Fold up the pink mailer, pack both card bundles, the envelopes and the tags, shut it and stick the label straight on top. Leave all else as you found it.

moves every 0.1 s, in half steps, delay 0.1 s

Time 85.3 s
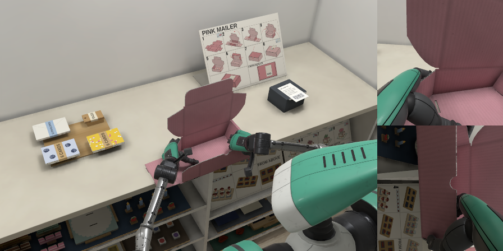C542 R557766514534579551412508546037t520523623i521571624m504578625r488584622l472577609e643742482 L503769513558564550547524415088t526504625i521401625m504402625r488401622l472401605e470756386

R520510522488470507500t496509499i500498500m500493499r500498499 Lt465499496
R519510525488470507500t495500501i500503501m500497500r500498499
R516510528490470506500t493498501r500498499e549496487 Li501507502
R510510530490468506500i500502500r500499500 Lt464499495
R508508531489468505500t494502500i501499500m500499501r500499500 Li501508501
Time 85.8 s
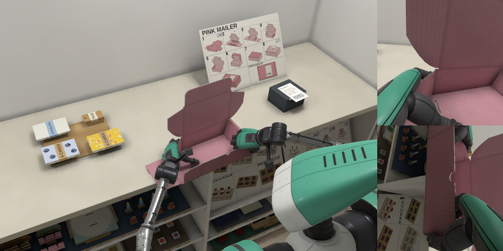C542 R559765516514585551402506518035t520523624i520571625m504575624r488579621l473573609e656743479 L503769513557564551548524416089t527505625i521399625m504402625r488401622l472401605e471757386

R505508533488466503500 Lt464499495
R501508534488466503500t499502499i500501500r500499500 Lt464499496i501508501
R499508535488468503500m500497499 Lt464499496
R497506536490468502500t500502500i500497500m500493499 Lt465499496
R494506539489466500500t500503500r500499500 Lt464499496i501504501
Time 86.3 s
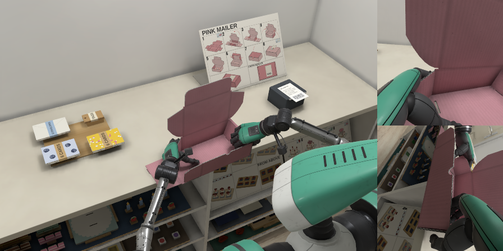C542 R558766522497590544401503486034t515525623i521572625m505575625r488578622l473573609e659743478 L503769514558564551548524416088t527505624i521404626m504402625r488401622l472401605e471757386

R496506532491476499500i500497500
R500506522496490500500 Lt464500496i501503501
Rr500499500
hold
R498504505500500500500 L500504504500500500500
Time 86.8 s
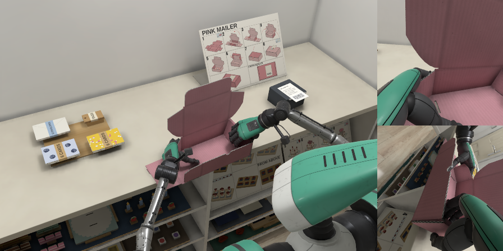C542 R557766525490592538405502470029t515527623i521570625m505571625r488577622l473573609e654743480 L503769513558564551548524416088t527505624i521402625m504402625r488401622l472401605e471757386

Rr500499500
Rt500502500i500497500m499497500
Ri500497500 Lt476499495i501502500
Rm500497500r500499500
Rt500502500i500496500m500496500 Lt477499495
